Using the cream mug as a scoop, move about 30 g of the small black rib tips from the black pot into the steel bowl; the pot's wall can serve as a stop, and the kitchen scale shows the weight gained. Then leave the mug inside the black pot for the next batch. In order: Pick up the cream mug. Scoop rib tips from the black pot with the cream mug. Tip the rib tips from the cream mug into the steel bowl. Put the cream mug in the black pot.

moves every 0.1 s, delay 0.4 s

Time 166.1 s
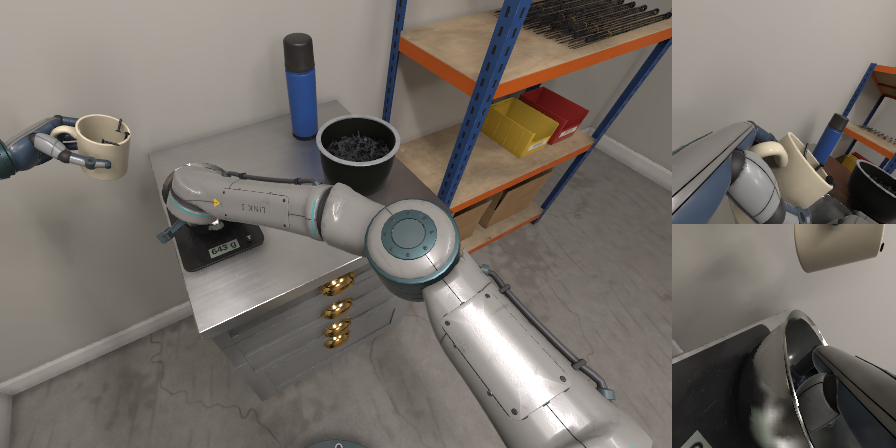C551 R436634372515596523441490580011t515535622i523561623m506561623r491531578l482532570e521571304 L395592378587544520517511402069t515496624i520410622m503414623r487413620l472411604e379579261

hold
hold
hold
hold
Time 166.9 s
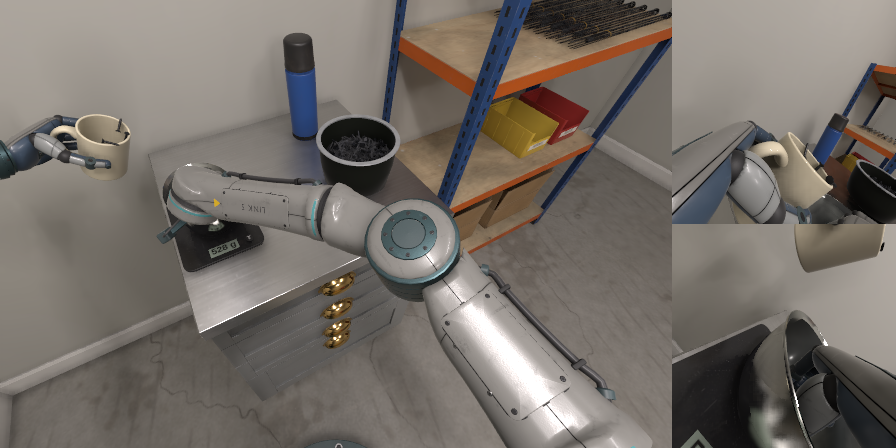C551 R436634372515596523441490580012t515533622i524560622m506561623r491531578l482532570e521571304 L395592378587544520517511402069t515496624i520410622m503414623r487413620l472411604e379579261

Rt501498501i500501500
hold
Lr500507500
Rt501499501i501500500
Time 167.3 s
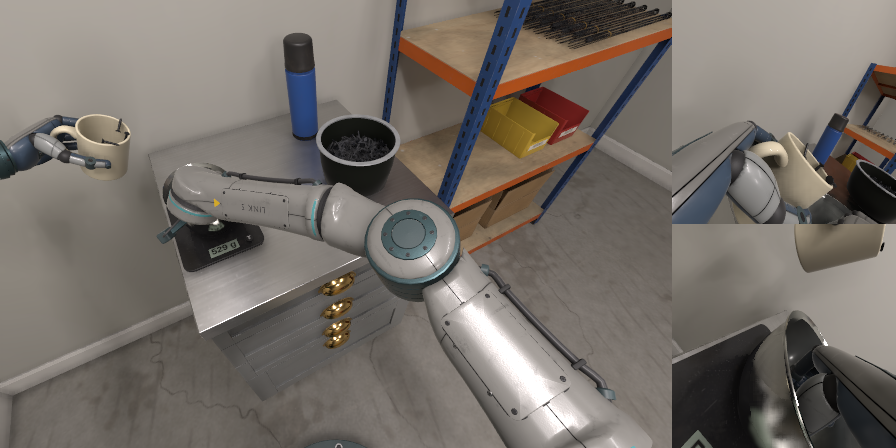C551 R436634372515596523441490580012t515534622i523560622m506561623r491531578l482532570e521571304 L395592378587544520517511402069t515496624i520410622m503414623r487413620l472411604e379579262

hold
Lt504446482
hold
hold
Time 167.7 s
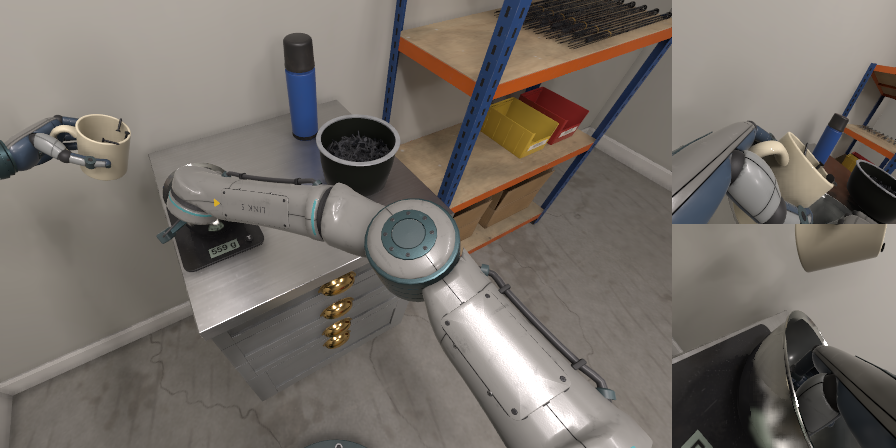C551 R436634372515596523441490580012t515534622i523561623m506561623r491531578l482532570e521571304 L395592378587544520517511402069t516496624i520410622m503414623r487414619l472411604e379579262

hold
hold
Ri499499500 Lt503446482
hold
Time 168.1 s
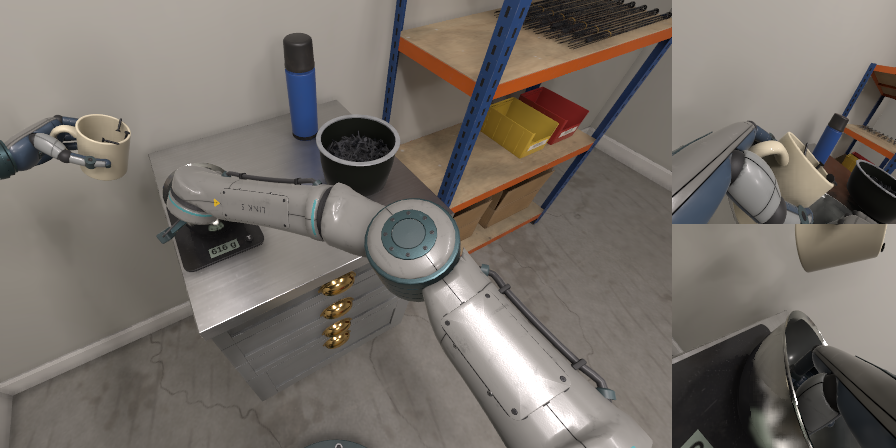C551 R436634372515596523441490580012t515534622i524561623m506561623r491531578l482532570e521571304 L395592378587544520517511402069t517496624i520410622m503414623r487414619l472411604e379579262

hold
Rt501499501
Rt500502501i500497500m500498500
Rt500504499i500498500m500498499
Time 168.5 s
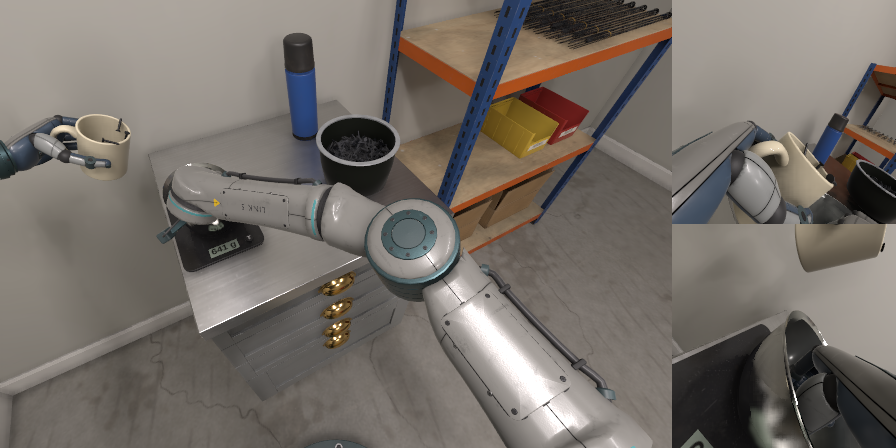C551 R436634372515596523441490580011t515534622i524561623m506561623r491531578l482532570e521571304 L395592378587544520517511402069t516496624i520410622m503414623r487414619l472411604e379579262

Rt501509497i500496499m500495498r500499496l501500498
Rt500501499i500499500m500499500r500500499l501500501
R500500500r500500501
R500498499t500497501r500500501
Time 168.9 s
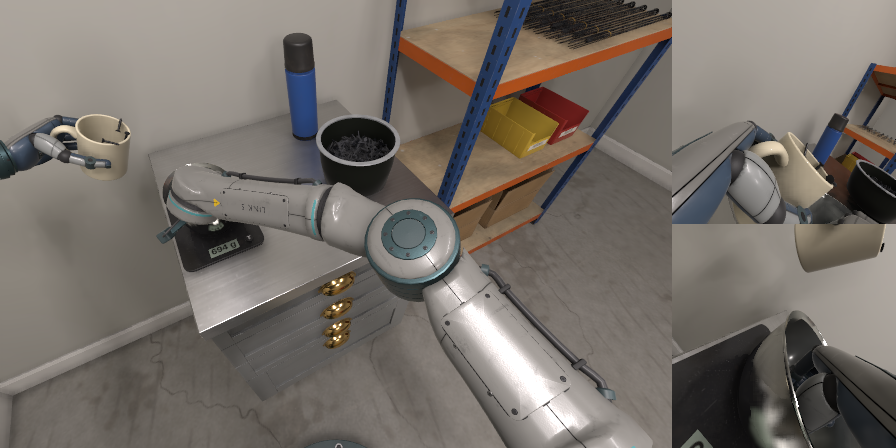C551 R436634372515596523441490580009t515535623i523559622m506560623r491531578l482532570e521571304 L395592378587544520517511402069t515496624i520410622m503414623r487414619l472411604e379579262

R500496499t500497501l500501501
R500494500
R500492500t500500501
R500490500t500501500
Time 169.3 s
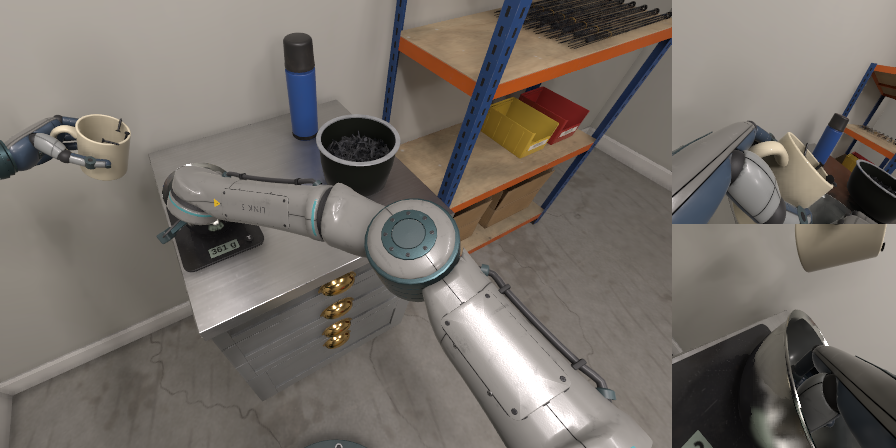C551 R436634372515596523441490580005t515538621i524558622m506558623r491531578l482532570e521571304 L395592378587544520517511402069t515496624i520410622m503414623r487414619l472411604e379579261

R500488499t500501500
R500486499
R501485500 Lt503446482
R501485500
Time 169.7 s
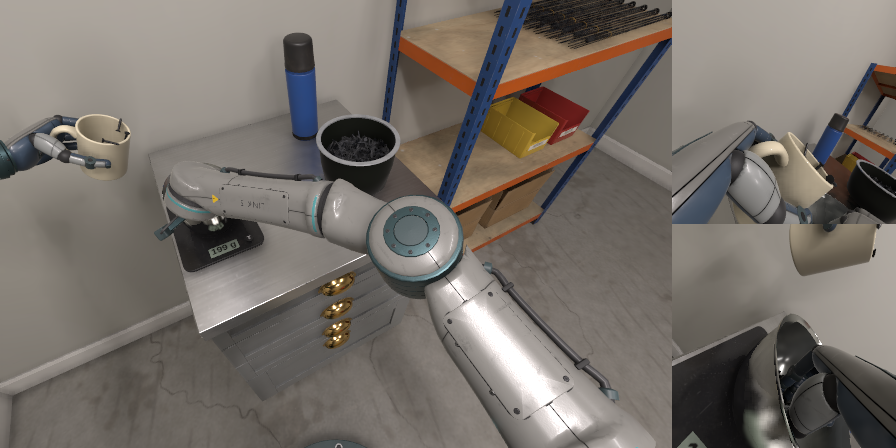C551 R436631372515596523441490580007t515536622i523558622m506558623r491531578l482532570e521570304 L395592378587544520517511402069t515496624i520410622m503414623r487414619l472411604e379579261

R500485500
R500487500
R500490500
R501494500
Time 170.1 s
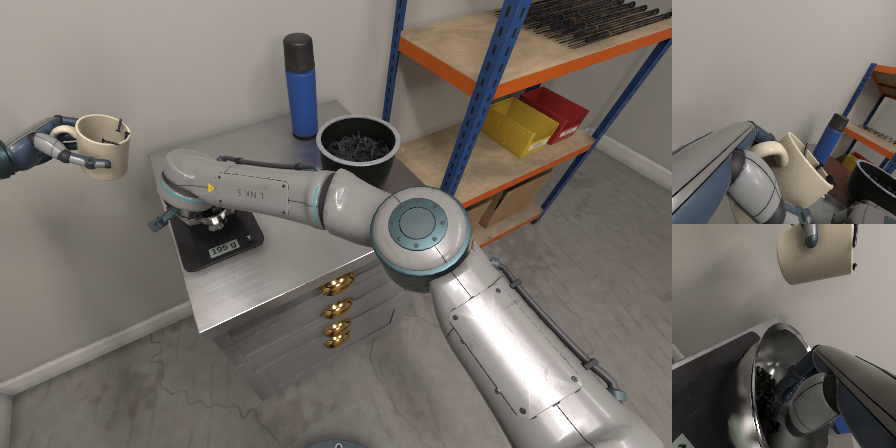C551 R436625371515596523441490580006t515537622i523558622m506558623r491531578l482532570e522567304 L395592378587544520517511402069t515496624i520410622m503414623r487414619l472411604e379579261

hold
hold
hold
R500490499
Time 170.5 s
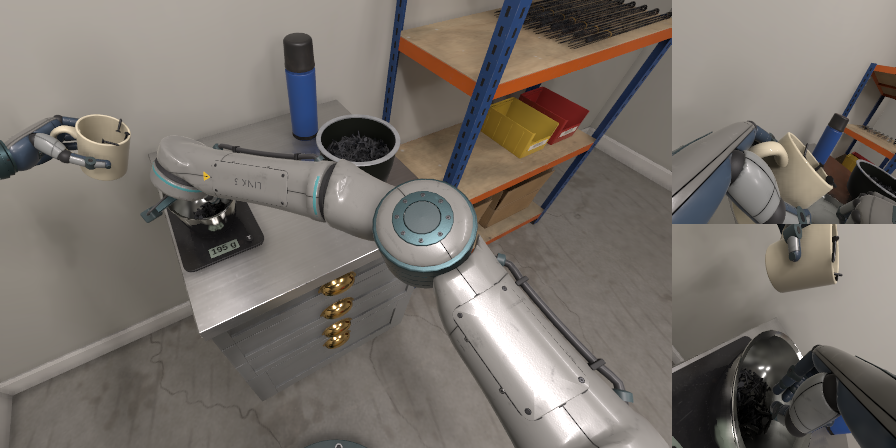C551 R436620372515596523441490580006t515537622i523558622m506558623r491531578l482532570e522564303 L395592378587544520517511402069t514496624i520410622m503414623r487413619l472411604e379579261

R501481498
R504477494501500502500
R507477488501500505500
R513481482502501508500
R518487475503501511500e545484508 L503499500
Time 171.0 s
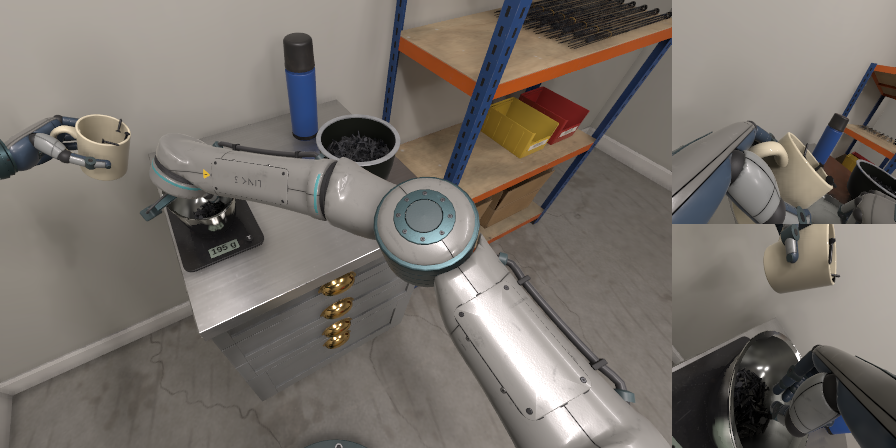C551 R436618371515596523440490580006t515537622i523558622m506558623r491531578l482532570e523563303 L395592378587544520517511402069t514496624i520410622m503414623r487413619l472411604e379579261

R522493469505500515500e551491508 L513497505501501502500
R525498464505500518500e554496506 L525496510501502503500
R525505465505501519500e549504504 L537494514502503503500
R521511470505501519500e541513503 L545493516503503504500
